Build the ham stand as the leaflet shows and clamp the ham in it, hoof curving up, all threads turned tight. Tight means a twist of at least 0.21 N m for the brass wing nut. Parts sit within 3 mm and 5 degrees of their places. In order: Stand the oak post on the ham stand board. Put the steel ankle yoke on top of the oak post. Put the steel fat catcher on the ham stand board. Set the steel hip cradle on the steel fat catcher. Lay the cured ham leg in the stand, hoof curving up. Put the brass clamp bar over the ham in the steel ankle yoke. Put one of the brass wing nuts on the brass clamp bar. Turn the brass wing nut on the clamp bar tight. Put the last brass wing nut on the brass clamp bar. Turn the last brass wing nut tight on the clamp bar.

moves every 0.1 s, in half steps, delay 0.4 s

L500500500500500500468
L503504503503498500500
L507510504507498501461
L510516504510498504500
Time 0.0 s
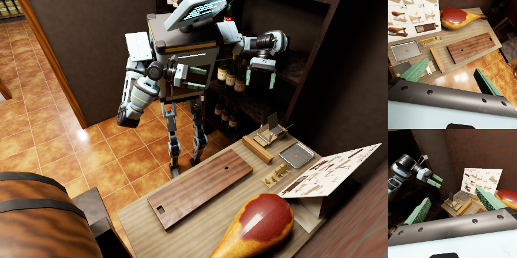C545 R515628453598516493492503400110e418683451 L583646468488574433401487504110e632633563

L510520504510496504500
L507516504
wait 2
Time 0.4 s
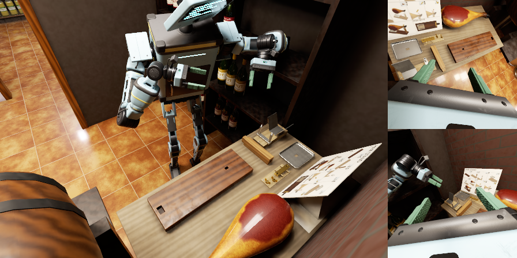C545 R515628453598516493492503400110e418683451 L584648469488576437401486502070e632633563

hold
hold
B503498499
B512493496
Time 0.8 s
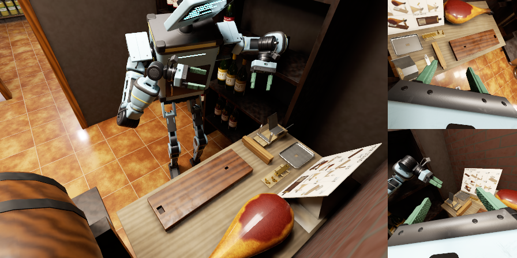C545 R515628453598516493492504400110e418683451 L585650469488578438401485500070e632633564

B524486491
B536480487
B545474484
B550471483
B552469482
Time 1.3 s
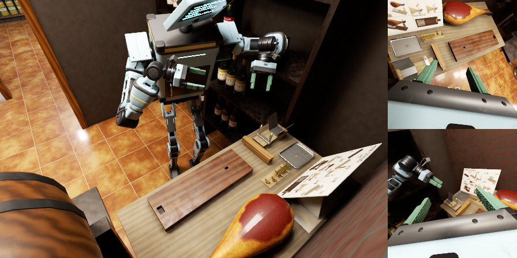C545 R513627448598516492491503400110e416683447 L583650464487577438401485502070e631633556

B552469481
B549471482
B543475484
B535480488
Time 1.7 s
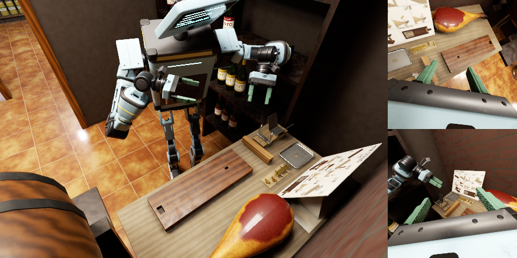C545 R502628422598516487486503401110e406683427 L573650434484578439401485506070e626633525

L502498507500500500500 B524486492
B512493496
hold
hold
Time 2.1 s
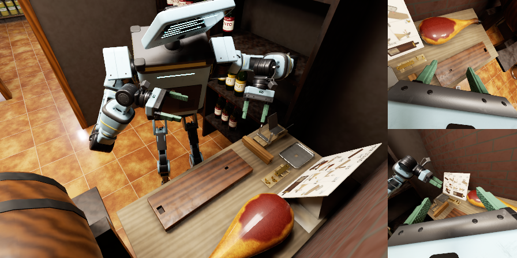C545 R491628399597516482481504402110e395683409 L562650407481578440402485511070e620633496

hold
hold
hold
hold
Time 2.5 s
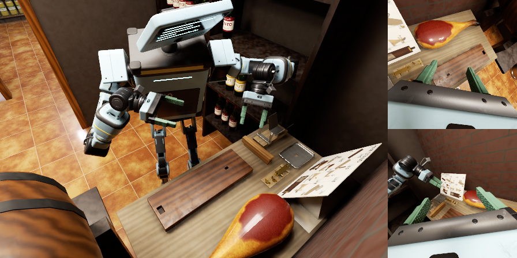C545 R490627396597516481481503402110e394683406 L561650404481578440402485512070e619633492

hold
hold
hold
L502504501502500501500
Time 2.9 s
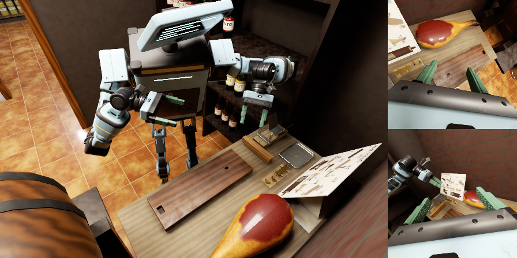C545 R490628396597516481481504402110e394683406 L561650404481578440402485512070e619633492

L512520504512496501500
L524538511522492504500
L530550513528490506500
L537554515531488505500
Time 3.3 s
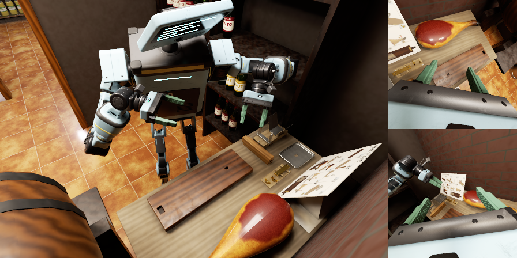C545 R490628396597516481481504402110e394683406 L561650404481578441402485512070e619633492

L537556515534488505500
L535556516534488505500
L535556516534488505500
L535554516534488505500
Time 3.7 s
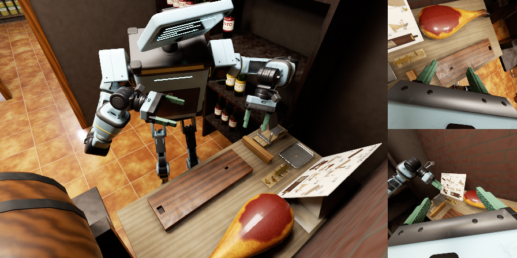C545 R490628396597516481481504402110e394683406 L567660407481588455402480501070e619634493

L535556516534488505500
L535556516534488505500
L534556515532490504500
L534556515532490504500
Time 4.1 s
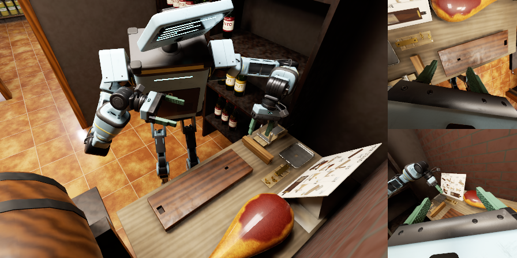C545 R490628396597516481481503402110e394683406 L575672410480595477403477487070e619637491

L534556515534488505500
L535556516534488505500
L535558516534488505500
L534558515534488505500
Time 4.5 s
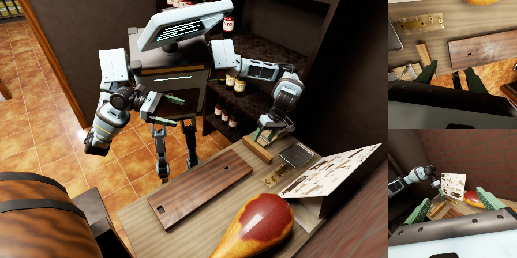C545 R490628396597516481481503402110e394683406 L583686414477597503406479472070e618642487

L534558515532488504500
L534558515532488504500
L534558515534488505500
L532558514534490505500e484526461
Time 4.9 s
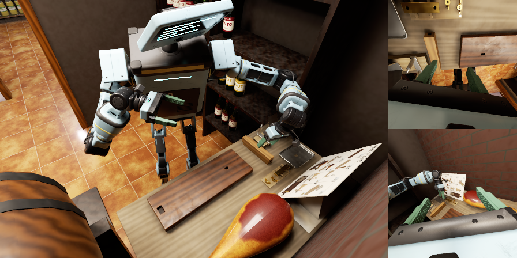C545 R490628396597516481481503402110e394683406 L590697417472593522410482460070e616648482

L532558514532490504500e484522458
L532556514532490504500e480520456
L528550513528490503500e479520455
L521538508520492503500e480514460
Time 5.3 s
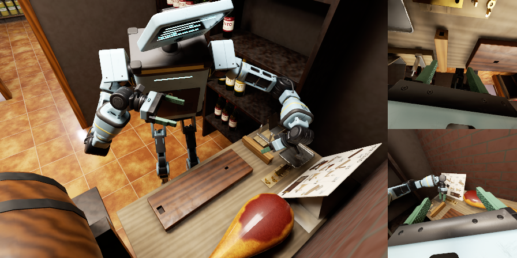C545 R490628396597516481480504402110e394683406 L597710421465584542414490449070e613654474

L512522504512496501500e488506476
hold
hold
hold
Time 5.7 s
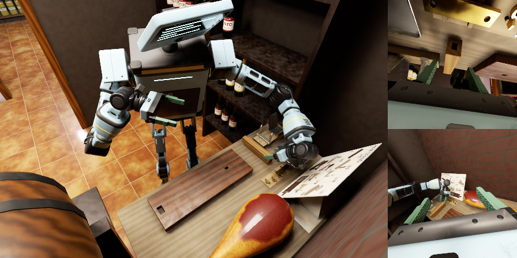C545 R490627396597516481481503402110e394682406 L603720423459572556419499442070e609658465

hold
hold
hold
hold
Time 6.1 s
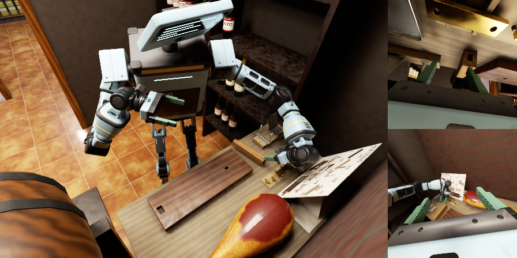C545 R490628396597516481481503402110e394683406 L603721424459571557419500442070e608658464

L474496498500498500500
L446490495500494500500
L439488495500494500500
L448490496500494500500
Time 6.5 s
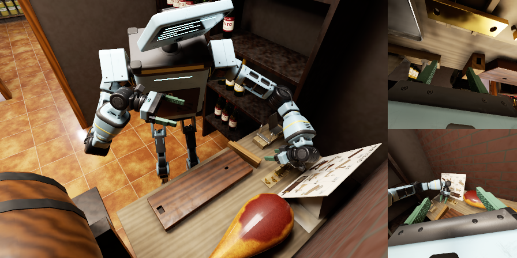C545 R490628396597516481481504402110e394683406 L603721423459571557419500442070e609658464

L467494498
hold
hold
hold
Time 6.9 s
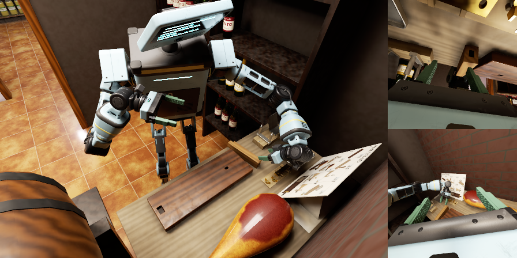C545 R490628396597516481481504402110e394683406 L592719423457572555421500439070e609659467

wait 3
L485500494500494500489
L470498487500488500480
L465498487500488500500
L471496489500490500500
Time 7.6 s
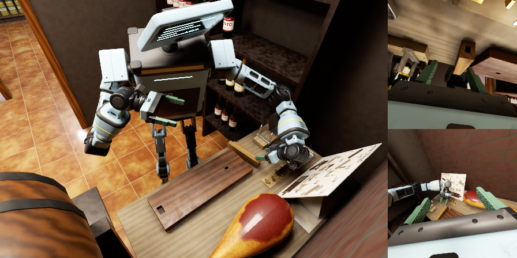C545 R490628396597516481481504402110e394683406 L590719422457571555421500438070e609659467

L483498493
L495500496500496500500
hold
hold
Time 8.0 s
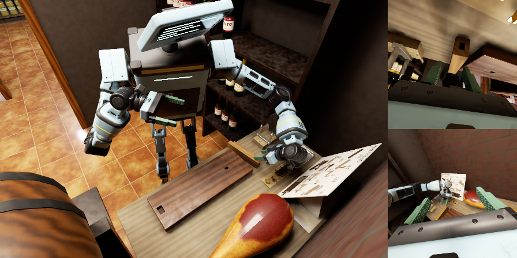C545 R490628396597516481481504402110e394683406 L584718420453571551427500432050e609660467

hold
hold
hold
L491518508
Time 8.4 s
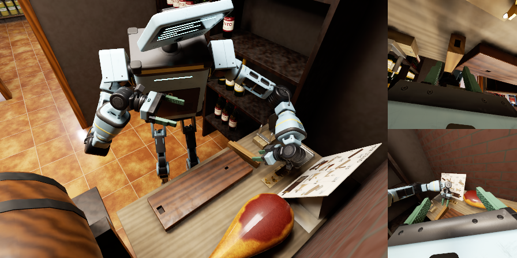C545 R490628396597516481481504402110e394683406 L583718419452571551428500431050e609660467

L484536518
L482542521
L480538520
L481532519499500502500
L483528517
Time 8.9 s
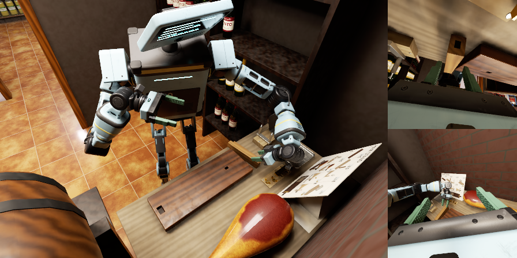C545 R490628396597516481481504402110e394683406 L582722421452571551428500431050e609662468

L483524517
L484522515e501500506
L493512510
hold
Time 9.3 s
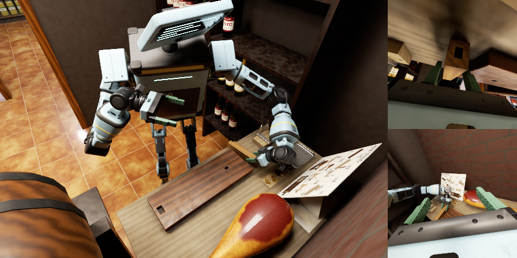C545 R490628396597516481481504402110e394683406 L578730425451571550428500431050e608664471

hold
L500500500500500500460
L500500500500500500460
L500500500500500500460
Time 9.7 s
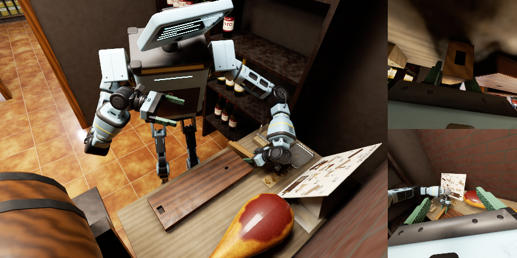C545 R490628396597516481481504402110e393682407 L576733428451571550428500431050e608664471

L500500500500500500464
hold
hold
hold
hold
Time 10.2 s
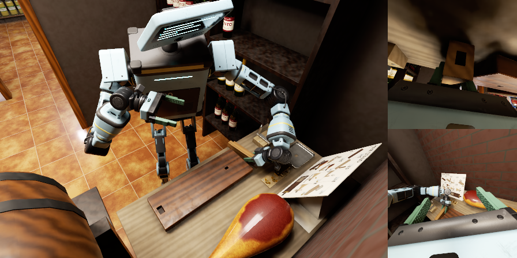C545 R490628396597516481481504402110e393682406 L576733428451571550428500431036e608664471

L500478500
L498454499
L496438495498500499500
L490432490495502496500
L479428477487504490500
L469426462479504485500
L462432454474504481500
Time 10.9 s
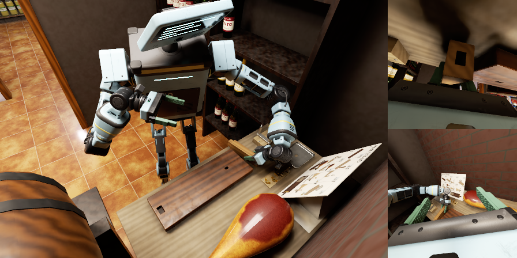C545 R490628396597516481481503402110e393682406 L575725427452572550428500431036e610661473

L460440453473504483500
L460450450473504483500
L461458449471504481500
L461464449471506481500
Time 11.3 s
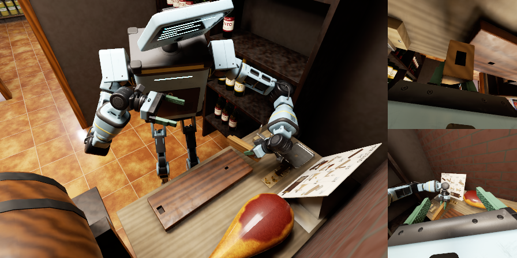C545 R490628396597516481481503402110e394682406 L570711421460582542426498433036e612655472

L460468450471504481500e488492459
L460468450471504481500
L460468450473506480500
L461466449473506480500
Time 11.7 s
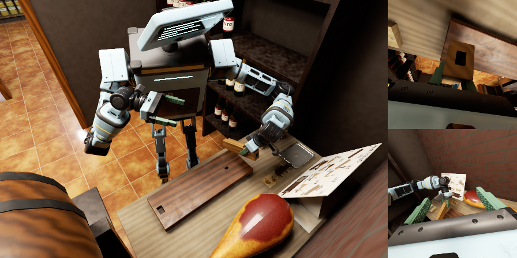C545 R490628396597516481481504402110e394682406 L562701410475594524423496436036e610654465

L461468449471504481500
L461466449471504481500
L461466451473504483500
L466470458477504483500
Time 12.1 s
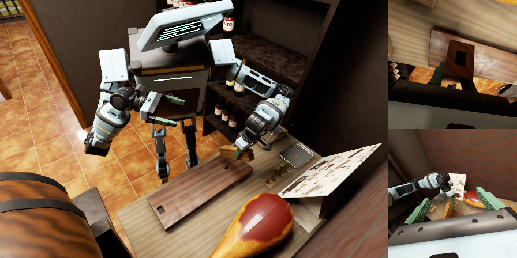C545 R490628396597516481481503402110e394683406 L553694399490599504420495440036e606653455

L474476468482504487500
L486486482489502494500
hold
L500500500500500500500
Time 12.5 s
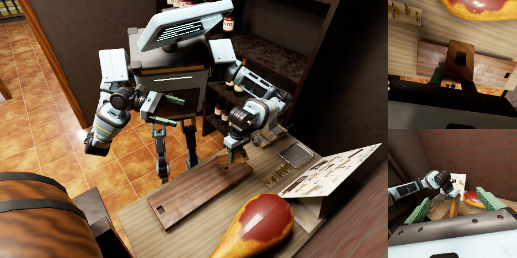C545 R490628396597516481481504402110e394683406 L544687387506598482417495445036e600652444

hold
hold
B499498501
B498494502
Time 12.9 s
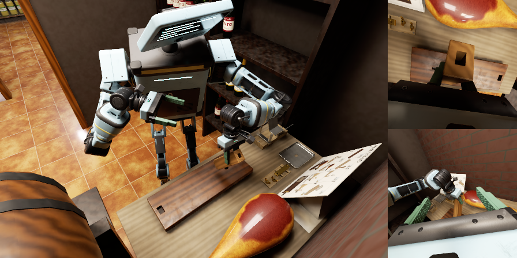C545 R490628396597516481481504402110e394683406 L542685385509597477416494446036e598651442

B497489503
B495484504
B494480505
B493477506
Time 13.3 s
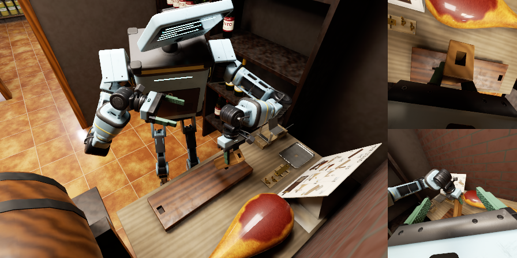C545 R490628396597516482481504402110e393683406 L542685385509597477416495445036e597651442

B492473507
B491470508
B491468508
B490466509
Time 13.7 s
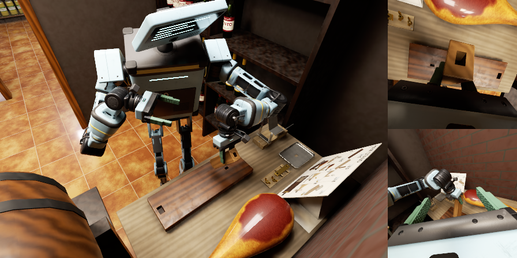C545 R483628397597516483482504402110e386683406 L536685387509597477417495444036e589651445

B489464509
B489462510
B489462510
B489462510
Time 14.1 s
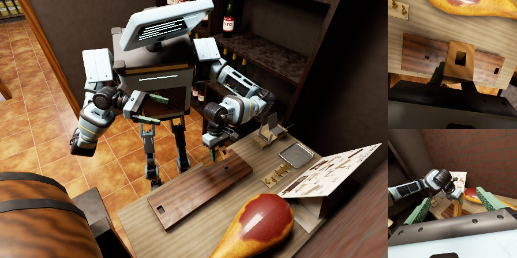C545 R471628399598516485484503401110e373683405 L524685389510597477418495442036e576651449

B489463510
B490464510
B490466509
B490468508
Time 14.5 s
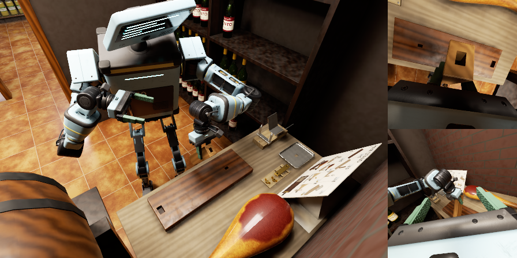C545 R457628400598516488487504401110e359683403 L510685392510597478420495440036e560651454

B491471507
B492474507
B494477506
B495481505
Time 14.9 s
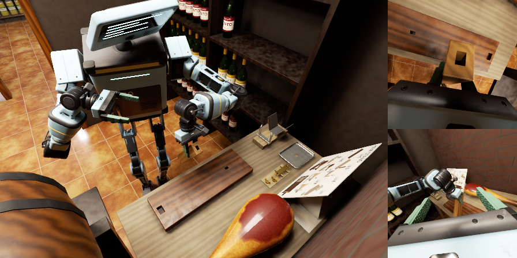C545 R443628401598516491490504401110e346683401 L497685395511597478422495438036e545651457

B496486504
B497490503
B498494502
hold
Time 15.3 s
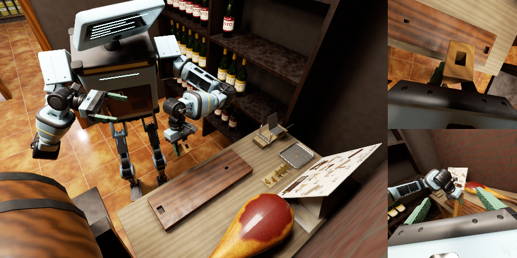C545 R433628401598516493492504400110e337683400 L486685396512597478423495436036e535651459

hold
hold
L485502481494502494500
L465504458488502489500
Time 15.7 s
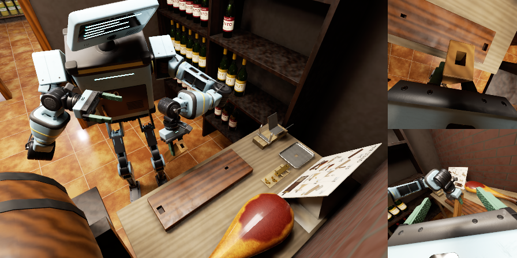C545 R430628401598516494493504400110e334683399 L484685397512597478424495436036e532651460

L448508439484502485500
L439510428480504484500
L436510422478504482500
L436508422478504482500
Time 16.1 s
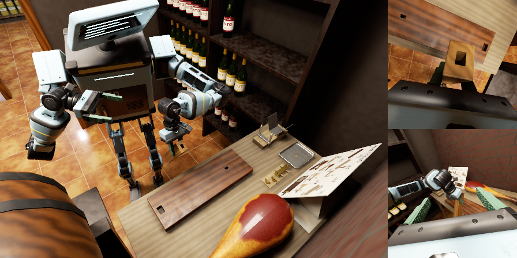C545 R431628402598516494493503400110e334683399 L481686393515595474423495436036e529652456

L433508422478504482500
L433508422477504481500
L436508425477504481500
L440508429480504484500
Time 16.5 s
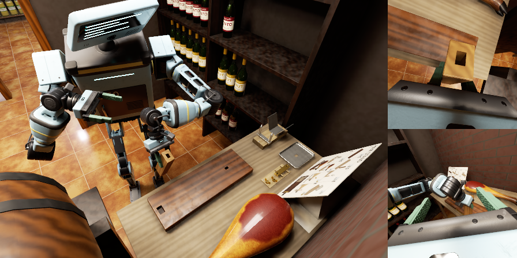C545 R431628401598516494493504400110e334683399 L469688378526589462421497439036e516653442

L451506442484504485500
L462504458488504489500
L481500479493502496500
hold
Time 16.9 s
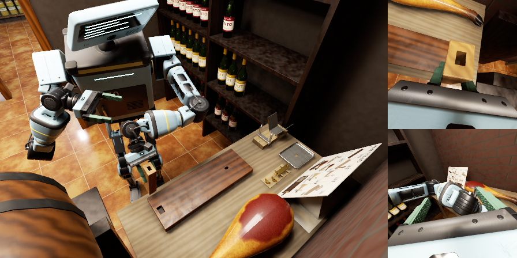C545 R431628401598516494493504400110e334683399 L456690362537577448419499441036e499653431

L500498500
hold
hold
hold
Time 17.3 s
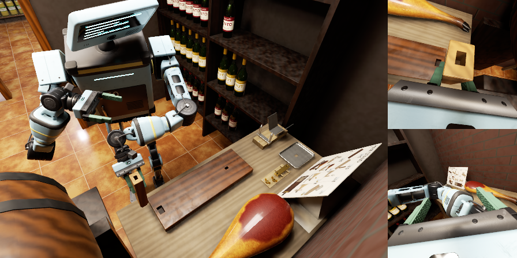C545 R431628401598516494493504400110e334683399 L449691354540570442418500443036e493653428

hold
L527502498499502510500
L552504495499502521500
L573508493499502530500
L580508494499504533500
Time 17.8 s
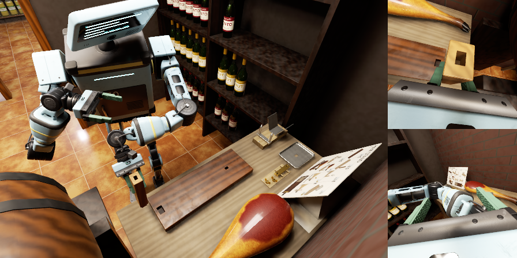C545 R431628401598516494493504400110e334683399 L449691354539571441418499443036e493653428

L586508494499504535500
L582506492499504535500
L576508493499504533500
L564508494499504527500
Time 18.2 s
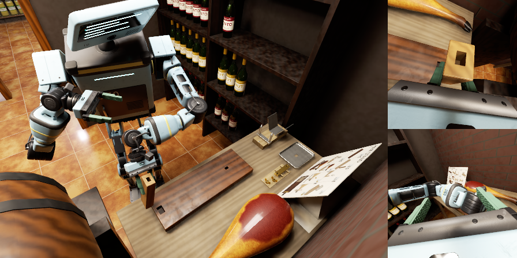C545 R431628401598516494493504400110e334683399 L463693353524577441419483445036e508656437

L538514498499502516500
L513520498
L500524500
L497522500500500500500
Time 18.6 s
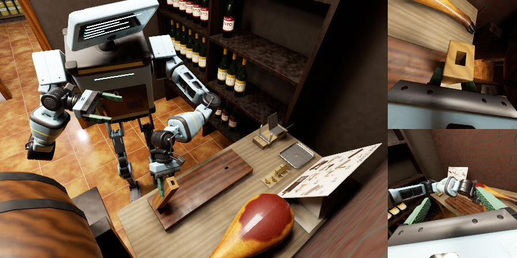C545 R431628401598516494493504400110e334683399 L481695351501580440424461447036e521657449

L499514501
hold
hold
hold
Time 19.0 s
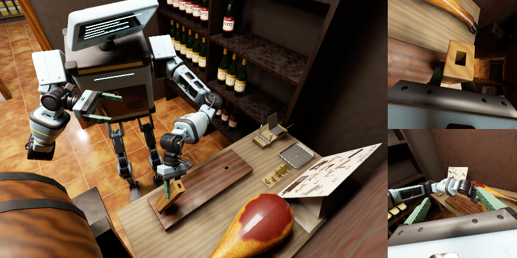C545 R431628401598516494493504400110e334683399 L481700351501580440425461447036e522660450

L499500499
L500496497
L504496493
L511496488
L514498486
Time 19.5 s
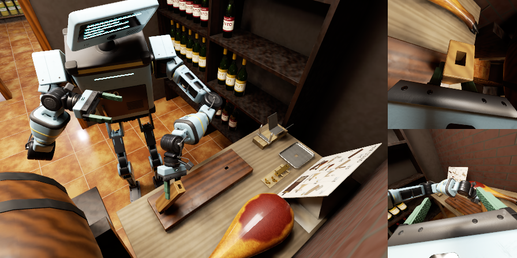C545 R431628401598516494493504400110e334683399 L481700351500580439425460447036e522660450

L512498487
L514500497
L518500504
L509500505497498489500
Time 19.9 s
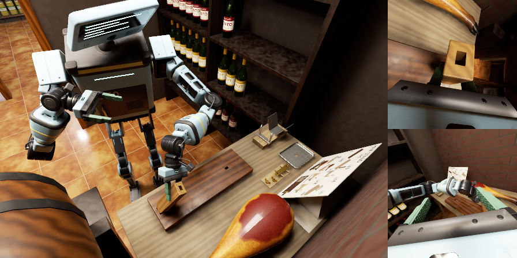C545 R431628401598516494493504400110e334683399 L483700349501580440424461447036e521659449

L494498503498496479500
L482498502501496470500
L475500501501496465500
L473498502501496465500
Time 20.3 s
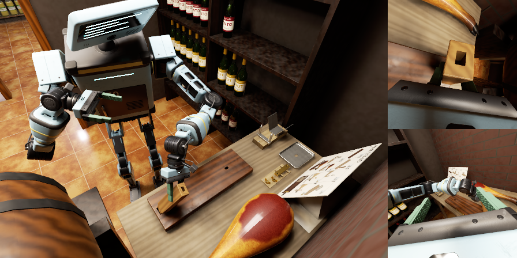C545 R431628402598516494493503400110e334683399 L484700349500580440425460448036e522659450

L473498502502496466500
L475502501501498470500
L476506502501498473500e467490471
L476508502501498476500
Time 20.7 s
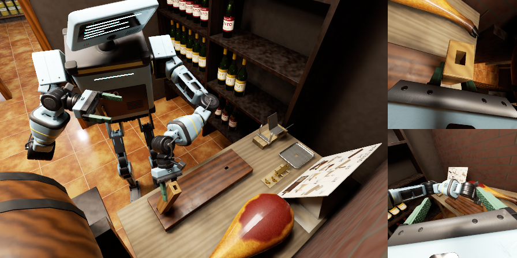C545 R430628401598516494493504400110e334683399 L477698349521577440419479445036e516658444

L479508502502500477500
L482506502501500484500
L487508505501500490500
L490506504
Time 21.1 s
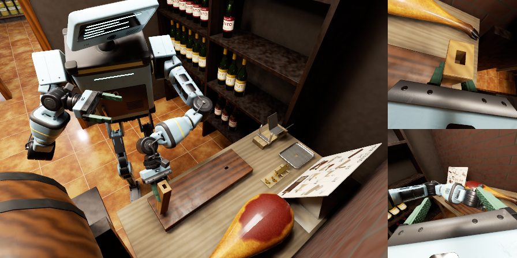C545 R431628401598516494493504400110e334683399 L472698349535572440418492443036e508656437

hold
L497500503
hold
hold
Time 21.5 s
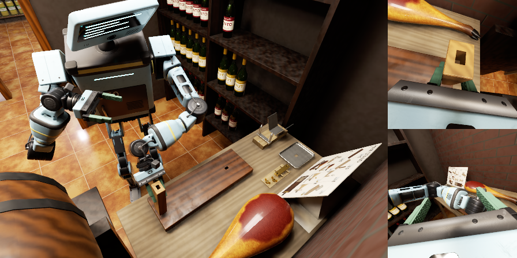C545 R431628401598516494493504400110e334683399 L469700349541569440418499443036e504657435

L497506506499500499500
L497514506497500497526
L499512504497500497500
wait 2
L499496501
